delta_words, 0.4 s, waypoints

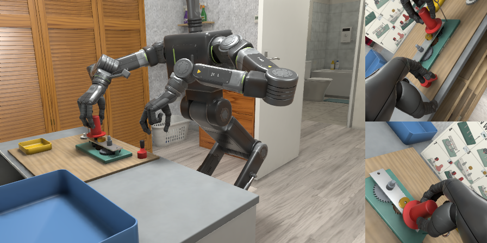R -318 250 1028, 0 100 0, -46 0 -89, 28, tips 15 27 124, 24 69 125, 6 70 125, -10 40 62, -21 39 56. L -95 268 990, 0 100 0, 97 0 25, 44, tips 15 -17 124, 24 -76 125, 6 -77 125, -10 -40 66, -22 -39 59. Base. Camera 361, -1 24 97, 100 3 0

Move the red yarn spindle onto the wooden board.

R left 29 up 25 near 31 cw 7 close 15t502521494i498488497m500488496r500500496l500501497 L right 0 open 1t500500500i500500500r500499500l501499499 B500500500
